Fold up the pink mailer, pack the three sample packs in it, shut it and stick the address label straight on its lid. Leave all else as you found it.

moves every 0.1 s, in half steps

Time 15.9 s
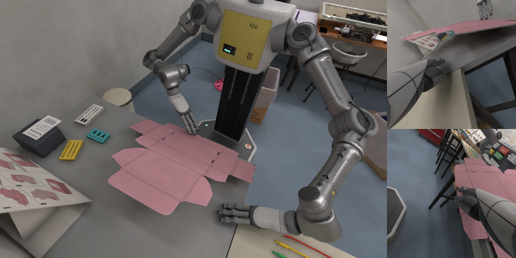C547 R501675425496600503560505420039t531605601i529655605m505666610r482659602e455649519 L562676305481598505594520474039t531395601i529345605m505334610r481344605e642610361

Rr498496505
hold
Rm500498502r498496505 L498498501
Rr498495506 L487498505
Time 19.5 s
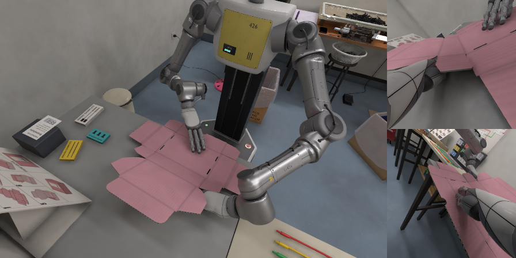C547 R515677398504598481525481405037t532609595i529655604m505670604r481660601e479665507 L522677318481598507593520468039t531394599i529344604m505334610r481344605e617613359

Rt498493508m501491510r501492509
Rt498492509m501491511r501491510 Li500501499
Rt498491511i500497503m501490512r501493508
Ri500496504m501488513r501491510 L498494501
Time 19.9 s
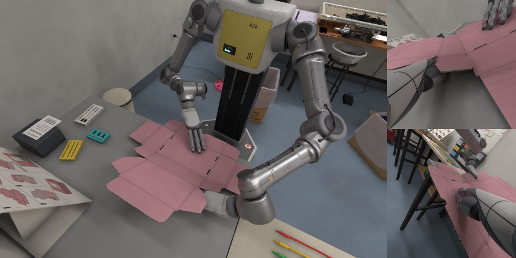C547 R516677398504598481525481405038t531607597i529655605m505669606r481659603e479665507 L522677318481598507592520468038t531394599i529346604m505334610r481344605e617613359

R499524503t497490512i500497503m501487514r501491510 L500480504i499500498
Rt498492510i500500499m501487514r501490510 L504464511500500500500t500502502i499498497
Rt498492510m501487513 L509448520500502500500i500497496
Rt498491510m501486514 L513438527499504498500i500500501
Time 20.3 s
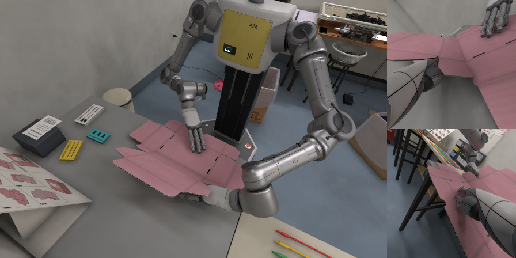C547 R516677397504598480525480405038t531606598i529654605m504668607r480657604e479665507 L524671320481598506592520467040t530396601i529344602m505334610r481344605e622610358

Rt498492510i500501499r502491510 L516434532498506492500t499502502
Rm502486514r502490510 L518436536496506484500t500499500i500499500
Rt498493509m502486514r502491509 L521444541493506474500i500499500e519440485
Rt498491511r502493507 L523450545490508469500i500500501
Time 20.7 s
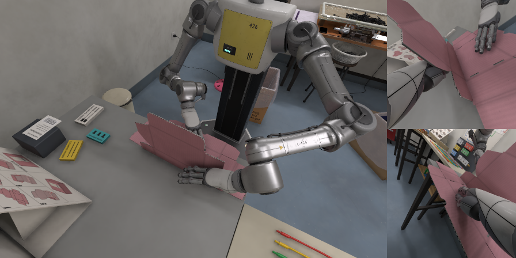C547 R516677397504598482525482405035t532609596i529655604m504665610r481654608e479665506 L529658328495600502592505462041t530396602i529344602m505334610r481344605e630600356

Rt497490512 L523456545487508468500i500501501
Rt497487514 L521466546486506467500t500499499i500502502
Rr501495505 L519476547485504465500i500501501
Rr501496505 L515484547486504467500
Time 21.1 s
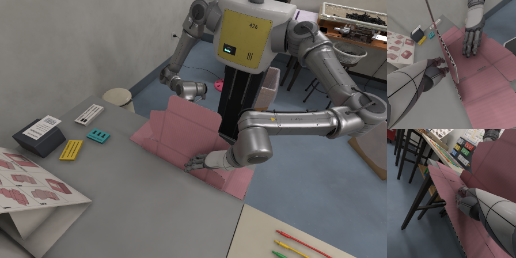C547 R516677397504598483525482405036t531607596i529655604m504665610r481654608e479665506 L534651336517598491590481460041t530397603i529345604m505334610r481344605e630589354

Rt496487515r501496504 L512492546486504467500t501498498
Rm503488512r501497503 L511500544487502468500
Rt497488514r502496504 L507510537489502472500i502501501
Rt497489514r501497503 L504518528491502480500i502501502
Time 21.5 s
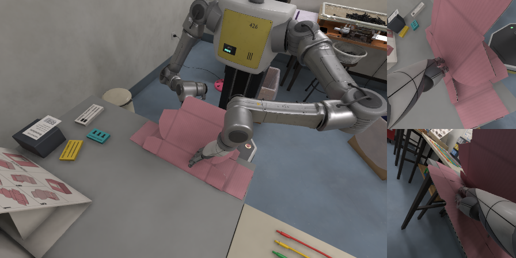C547 R516677397504598483524483405037t531607596i529655604m504666610r481654608e479665505 L537651345539590481582457462039t531395600i527345604m505334610r481344605e624585353

Rt497490513r501498502 L503526517495500487500t500501501i502500501
Rt497491512 L502540512i504501502
Rt498492509r501499501 L501550511
Rt498492509 L501550511i504503503
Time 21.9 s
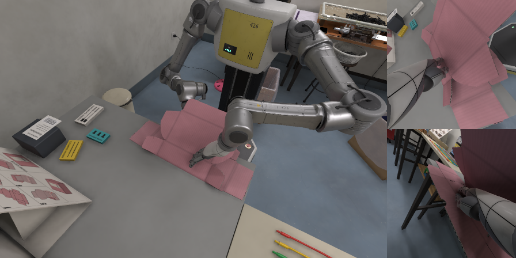C547 R516677397504599483524483404036t531608596i529655604m505666610r481655607e479665505 L538654346536591482583459462042t530396601i527341600m505334610r481344605e624587353

Rr501499501 L501550511
Rt498492511r501499501 L501548511i505506508
Rt498493510 L501540511i506507509m501501501
Rt498493510r501500501 Li509508511
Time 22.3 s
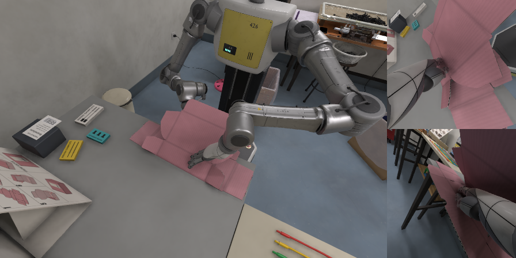C547 R516677398504598483524483405036t532609595i529655604m505666609r481655606e479665506 L537656347534593483585462463043t530396602i523339597m503333608r481344605e626590353

Rt498495507m503487513 Li507511513m503502503
Rm503486513r501500500 Li508511513m503502503
Rm503486514 L505530509t500499499i509512513
Rr500499501 L506520506i510512513m504501501
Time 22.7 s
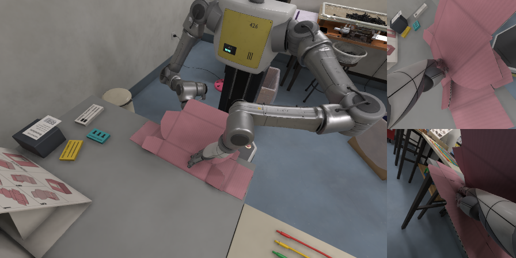C547 R516677398504598483524483405036t532609594i529655604m505667609r482656607e479665506 L537656347534593483585463464041t530396601i523341600m503335611r481344605e626590353

Rr499500499 L505508502i511513513e463484495
Rm503485514 L504488495495508480500i511514513e465476495
Rm503485515 L504472486498508488500i512514512m504500500e479474496
Rr499500499 L501474477503506501500i513511509m500500499
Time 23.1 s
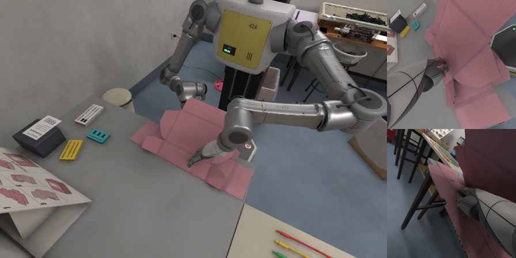C547 R515678398504598483525482405035t532609594i529655604m505667609r482656607e479665506 L537651345536592483584461462036t530395601i531351610m507335611r481344605e624586353

Rm502484515r499500498 L496488468508504514500i509508505m498500499
Rt499495507m502484515r499500498 L492502461511502524500i507503502
Rr499501497 L489512460511500528500
Rr499502495 L486520459512498530500i501500500
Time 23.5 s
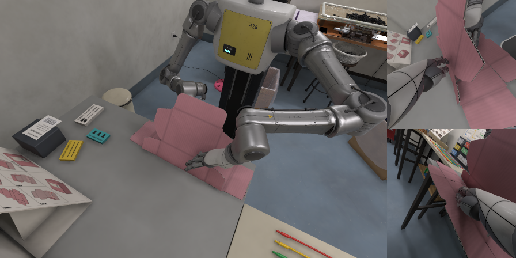C547 R515677397504598483524482405035t532609595i529655604m505666609r482656607e479665506 L534652337517598492589481460034t531395601i540355612m505335610r481344605e629589354

Rr498503494 L484524459513498532500i499498499
Rr498503494 L482530460513496532500i497496498
Rm502483515r500501499 L482532464512494530500i496495497
Rr501499503 L486526471508496523500i493495496
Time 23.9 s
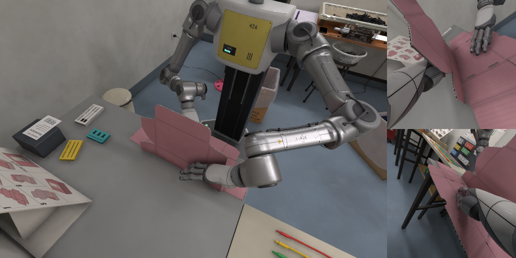C547 R515678397504598483524483405035t532609594i529655604m505666609r480659601e478665506 L529658329495600502592505462036t531395601i536351610m505335610r481344605e630598355

Rm502483516 L490518483504498516500i492494495
Rm502483516 L496510493502498508500
Rt498494508m502482517r500499501 L499502498
hold
hold
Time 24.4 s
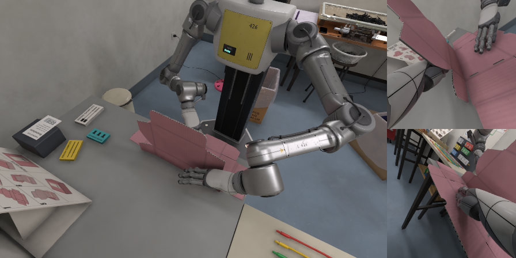C547 R516678397504598483524483405035t532609594i529655604m505666609r481657605e479665505 L528660327490599504592511463039t531395601i529345605m505335610r481344605e630601356

hold
Lt500501501
Rt498493509m502482518 L498500501
hold
Rm502481518
Rt498493509m502483516 Lt500500499
hold
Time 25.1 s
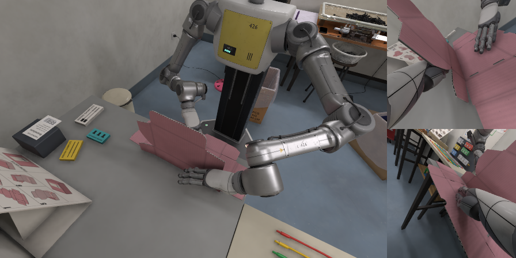C547 R516677397504598483524482405035t532609595i529655604m505666610r481657605e479665506 L528660327490599504592511463039t530396601i529345605m505335610r481344605e630602356

L500500500
Rt498493509m502483516 L514500492
L531500482499500498500t500499500
L558502468498498497500e526488501
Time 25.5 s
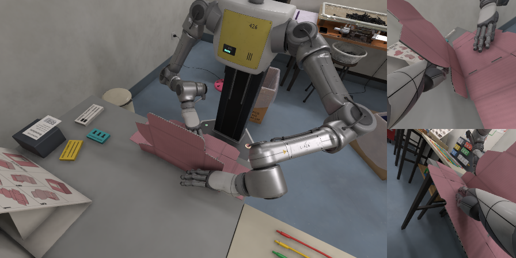C547 R516677397504598483524482405035t532609595i529655604m505666610r481657605e479665506 L530660326490599504592511463039t530396601i529345605m505335610r481344605e631601356

L579502456498498497500e536486503
L589502450498498497500e536488503
Rm502483515 L588504448499498494500
L588502448499496494500
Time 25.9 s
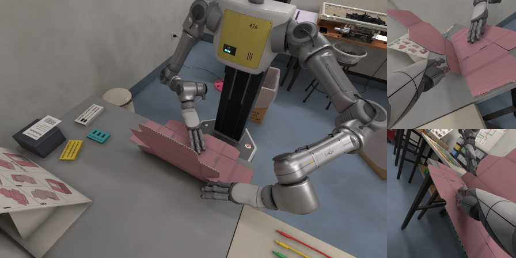C547 R516677397504598483524482405035t532609595i529655604m505666610r481657605e479665506 L550661314493600502593507464039t531395601i529345605m505335610r481344605e640598357

L587502451499496494500
Rt498492510m502482516 L583502465499500494500
Rt498493509 L580504483499500494500
Rt498492510 L572502514497502495500e554482515
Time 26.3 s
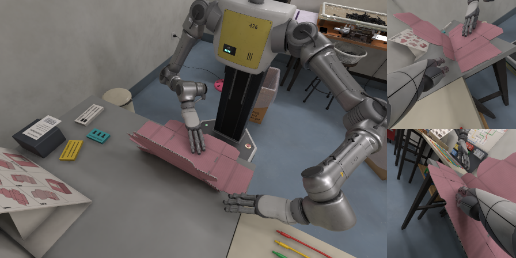C547 R516677397504598483524482405035t532609595i529655604m505666609r481657605e479665506 L568662307497600501594503465039t531395601i529345605m505335610r481344605e648597359

L567500545496504493500
R499514507m502482516 L559500565498506492500
R499502510514498504500t498493509 L550502573499506494500
R497486515511494503500m503482516 L522502572500506496500
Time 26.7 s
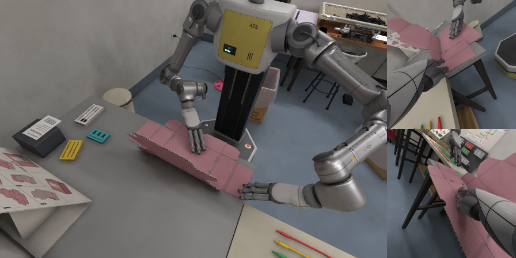C547 R516677397504599484524483404036t531608597i529655604m504665611r481657605e478664505 L581663316501600498592498462038t531395601i529345605m505335610r481344605e664591365

R499474526508490502500t499496506 L490502568500504496500
R501480547503486501500m502488510 L453504563e493498495
R507492570499480498500t500502498m501491508 L425508558
R511502585495476496500m500500501 L412508556
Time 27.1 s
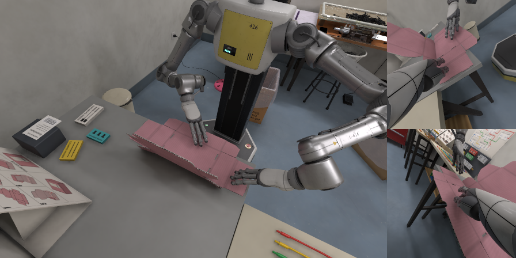C547 R516672405505599484532484407034t530602604i529655604m507651624r481657605e473663511 L576664330504600498592496460038t531395601i529345605m505335610r481344605e665591365

R513510593493474495500m500504498e479484597 L410506555
R516514594493472495500t500501499m499504496e479478601 L409508555
R515518588493474495500m499508493 L413508553
R511538569495480496500m498511489 L425512546
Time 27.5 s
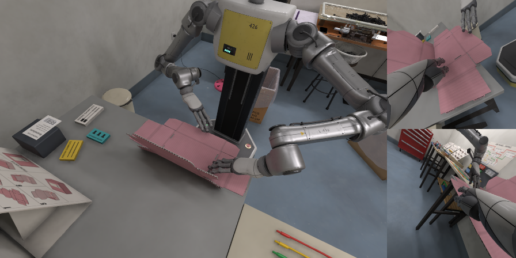C547 R520674424511597480549477416034t530604602i529655604m506653622r481657605e469658533 L557666342504600498592496460038t531395601i529345605m505335610r481344605e654597362

R508558546496486497500 L440518536
R504568516m499507493 L466526521
R505564488499498498500 L487532510
R507540464 L501536502
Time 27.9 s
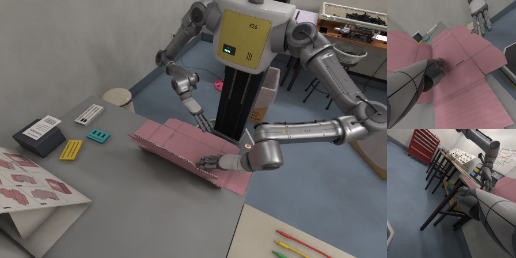C547 R521687431514597478555474421039t530605601i529655604m505665611r481657605e470657541 L546671348504600498592496460039t531395601i529345605m505335610r481344605e648602361

R507516448m500501499 L504538500500502500500m500499500
R506502453m500499500 L504536500m499505507r500501502
R503498469m500499500 L504534503m499505508r500501502
R498498485 L503530505t499502502m499507509r499501502
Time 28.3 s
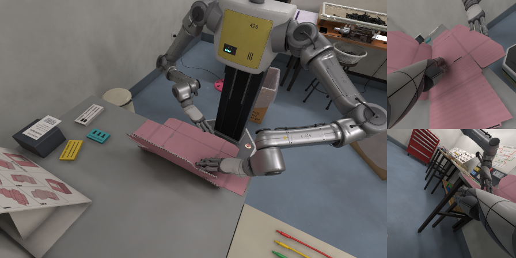C547 R523690420515597478555474421039t530605601i529655604m505665611r481656605e471660531 L546675347497600500591502459039t532391596i529342601m505328602r481341602e649605362

R497498495500500500500m500501499 Lt498505507i500504504m499506508r499503504
Lt498507508i500504505m499508510r499504505
Li500505506
R498498501 L502522503t498508510m499508511
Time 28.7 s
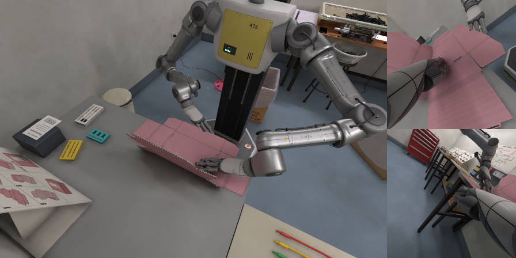C547 R523690420514597478556474421040t530605601i529655604m505666610r481656605e471660530 L545675348495600500591504460040t532392595i529343601m505329603r481341603e649606362

R500488504 Lt498508510i500506507m499509512r499504505
R499472507500498500500 Li500506507m499510513r499504505
R499454507500496500500 Li500506507m499511513
R498440505 Lt498509511i500506507m499511513r500505505
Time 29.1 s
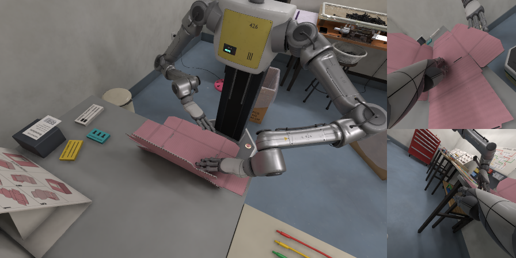C547 R523685421514597479557475422040t530605601i529655604m505666610r481655606e469659529 L545675348495600500591505459039t531392597i529344603m505330605r481343604e649606362

R494434494503498501500 Li500506507m499511512
R488432484506500503500 Lt497510511i500506507m499512513
R484432475511500508500r499504495 Lt497510511i500506506
R480436468516500512500r498505494e462472407 Lt497510512m500514514
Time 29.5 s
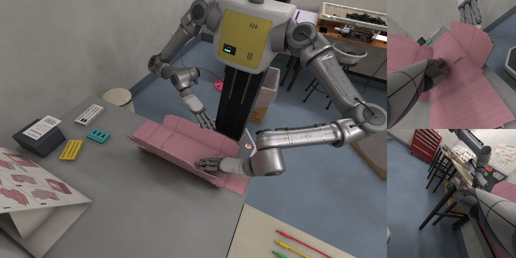C547 R520670418510599486558483420040t530605601i529655604m505666610r482653609e462655519 L545675348495600500591505459039t531394598i528345605m504331606r481344606e649606362

R476440461520500516500r498506494 Lm500515514
R473444456524500519500 Lm500515515
R472452449527500519500r496506493 Lt497510511i501505505m500514514
R470462446527502519500r494508490 Lt497511512m500514514r500502502
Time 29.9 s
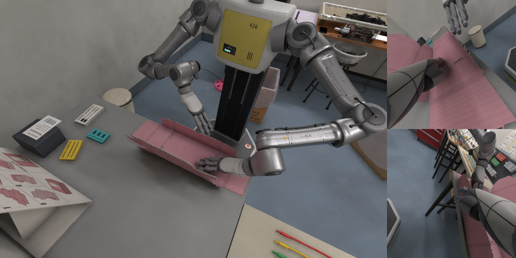C547 R514660410496600505560507420040t530604601i529655604m505666610r485656607e453644494 L545675348495600500591505459038t531394599i529346605m504332607r481345606e649606362

R472476447524502519500r494506492
R475492452520502516500r493504494 Lm500515515
R482508464513502511500r493501497 Lt497512512
R490520478507504505500r492501498 Lt497512513
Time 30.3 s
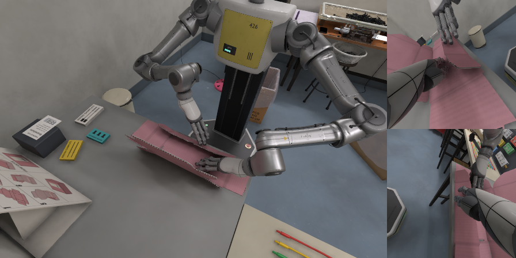C547 R509659402486597517559522422040t530605601i529655604m505666610r485659601e452635477 L545675348495600500591505459039t531394599i529346605m504332607r480345606e649606362

R493530488r491500499 Lm501516515r501502502
R494538490r491500500 Lt497513514i501505505m501516516
R494536490r490499500 Lt497510511m501516516r501500501
R494534490r490499501 Lt497511511i501504505m501516516
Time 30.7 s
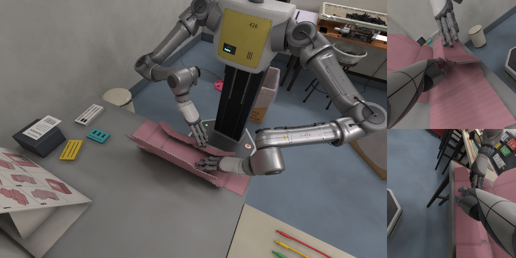C547 R509662401488598512559517421040t530604601i529655604m507668608r486662597e452637480 L544674348495600500592504460039t531395600i529347606m504333608r481345607e649606362

Rm498498503r489498503 Lr501500501
Rm497497504r489497504 Lt497510510i501503504m501517517r501500500
Rm496497504r488495506 Lt497513514i501502503
Rm496496504r488492509 Lt498509510r500501501
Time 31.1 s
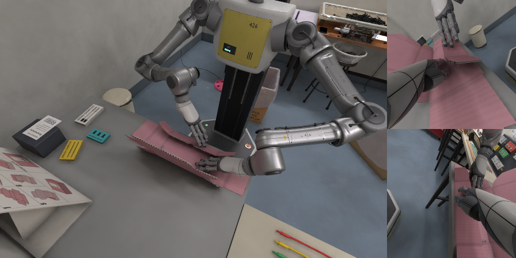C547 R509663401488599511560515421040t530604601i529655604m507668608r486662598e452638482 L544674348495600500592505460040t530396600i529346606m504333608r481344607e649606362

R498518492m495496504r487494507 Lt497513513i501504504m501518517r500500499
R500506496r486493508 Lt498508508i501502502m501518517
R502490499r486492508 Lt497511512i501502501m501519518
R505476509514506504500m496497503r485491509 Lt499505507i501503503r500499500
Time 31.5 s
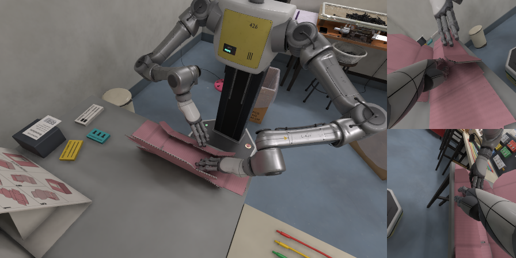C547 R510660401487598513560518422039t530604601i529655604m503664611r481659602e452637480 L545675348495600501591505460040t531396599i529346605m505332608r481344605e649606362

R509470525503506496500m498498502r486490509 Lt499504506i501502501
R517484543491506489500m502501499r491492508 Lt498508510i501502502
R519500554481504483500m503502498r494493506e507544578 Lt498506508m500521520r500502502
R502500556480500484500r498496504 Lt499505507r500504504
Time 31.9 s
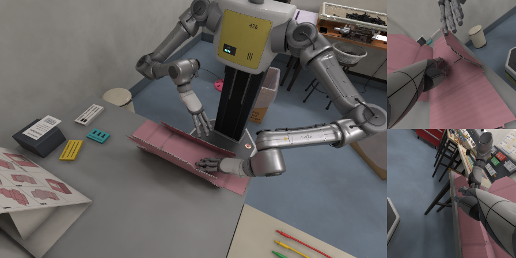C547 R513657409496600504560506420039t530604601i529655604m504664611r470651610e452641489 L545675348494600500591505459040t531395598i530345604m505332607r481343605e649606362

R477492554482498485500r500498502 L509526504t499504505m500522520r500503503
R445482549489496488500r503500501 L508518507t500501502r499500499
R426476544492494491500r506506495 L510506513495498480500i500502503m500523521
R436476533494496494500r508507494 L512486521t500499499m501523520
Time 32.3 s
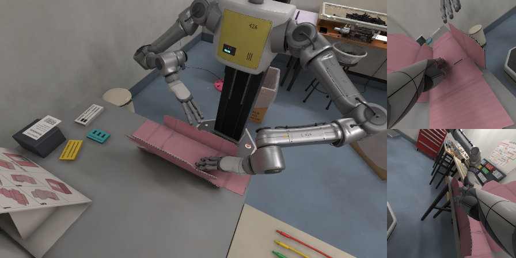C547 R503654419505600493562491422039t530604601i529655604m504665610r472650611e445639511 L545674349496600500592504461039t530396601i529346606m503333609r480344605e650605362

R456484524496498497500r508506494 L517466522496498484500t500499500i500501501m502523520e504462491
R479492512r507503497 L532454516496498489500i500499498m504519515r501500500e520454495
L548446508499496494500t500501501m503510508
R501498502 L564442496501492502500i499498498m501492495
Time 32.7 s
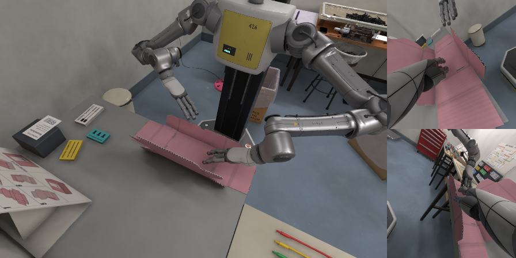C547 R498651421506599491563489423039t530604601i529655604m504665610r481656605e442635518 L553663352500600499593500464028t531395600i530346605m506355628r481344605e656597363

L577440487503490505500m499482485
R501500502500500500500 L582442486504488507500m499483485
L583444488504486507500m499489489
L583446493502480508500m500495495
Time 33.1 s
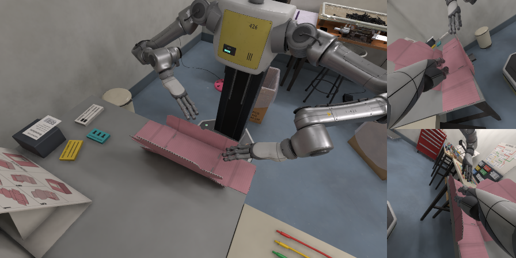C547 R498651421506599491563489423039t530604601i529655604m504665610r481656605e442635518 L570650349494600500596506474039t530396601i529345605m505336612r481344605e673584370

L581450498502474508500
L578454504502470508500
L573458507502468508500
L554466506503474505500
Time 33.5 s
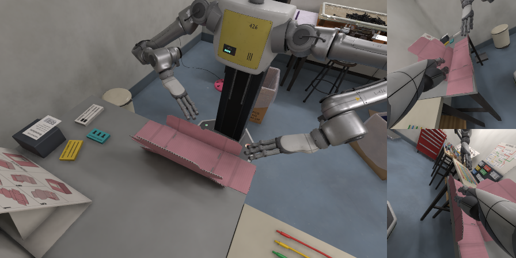C547 R498651421506599491563489423039t530604601i529655604m504665610r481656605e442635518 L586641349487599499599513496039t530396601i528345605m505334610r481344605e688565384

R499500503 L535478506502482503500
L518490504
L505496502500498500500
hold
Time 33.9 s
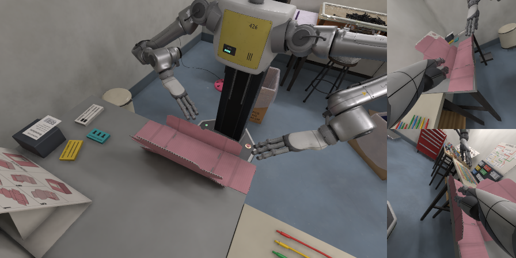C547 R498651421506599491563489423039t530604601i529655604m504665610r481656605e442635518 L589639349486599499599514502039t530396601i528345605m505334610r481344605e691558389

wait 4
R499500503 L502498503
hold
hold
hold
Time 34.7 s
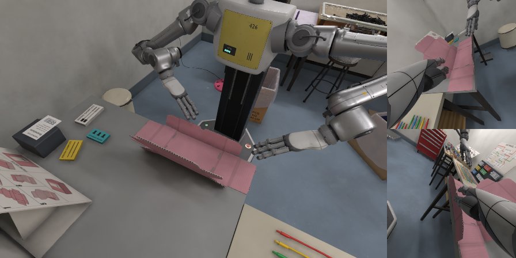C547 R498651421506599491563489423039t530604601i529655604m504665610r481656605e442635518 L590639349486599499599514502039t530396601i528345605m505334610r481344605e691558389

Lt499502503i500502502
Lt494522520i499510511m500507506r500502503
Lt487558535i498523521m501521517r502511511
L499498503t482594531i497531524m501536521r505525520
Lt483593514i498530519m501538516r507535522
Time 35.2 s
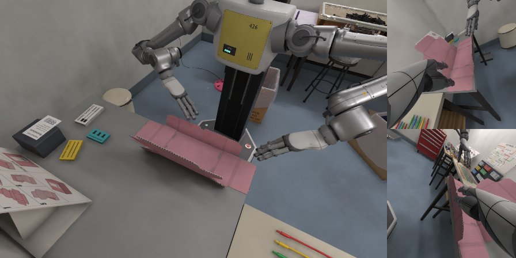C547 R498652421506599491563489423039t530604601i529655604m504665610r481656605e442635518 L590639349486599499599514502069t519446634i527366624m506355626r483355616e691558389

Li498520510m501532509r505524513
Lt496530495i499511505m501518503r503517507
Lr501510503
hold
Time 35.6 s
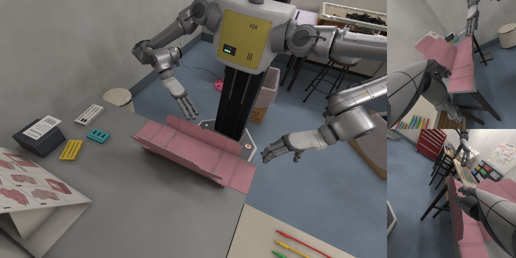C547 R498652421506599491563489423039t530604601i529655604m504665610r481656605e442635518 L589639349486599499599514502104t509508634i525386634m507386635r489381630e691558389

Rt499498502i500498502
Rt495478520i499490512m501493507r500498503 Lt500501500r500501500
Rt487442534i498477521m501481516r503488512
Rt482406531i497466525m502465521r505477518
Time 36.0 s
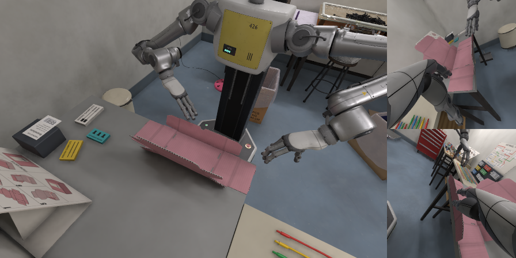C547 R498652421506599491563489423051t525584619i528646615m505658618r482653609e442635518 L589639349486599499599514502104t509510633i525388635m507387635r489387631e691558389

Rt483407515i497467520m501463517r506470519
Rm501471510r505470514
Rt495469495m500482504r503479508
Rm500490501
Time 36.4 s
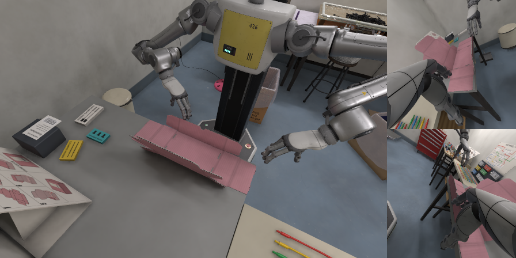C547 R498652421506599491563489423104t509494634i525613635m506618635r489617630e442635518 L589639349486599499599514502104t509510633i525388635m507387635r489387631e691558389

hold
B497500502
B487499508
B473497517
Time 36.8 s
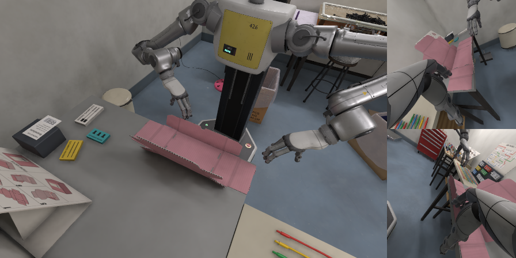C547 R499652422507599492564489424104t509490633i525612635m506613635r489614631e443635518 L592639351486599500599514503104t509510633i525388635m507387635r489387631e693558392

B460495525
B450494531
R501498506 B444493535
B441492537
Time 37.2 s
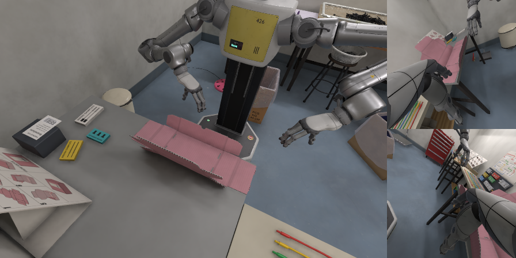C547 R513651433507599492569489429104t509490633i525612635m506613635r489614631e451635525 L611639369486599498598514510104t509510633i525388635m507387635r489387631e711558422

B442493537
B446493534
B454494529
B464496523
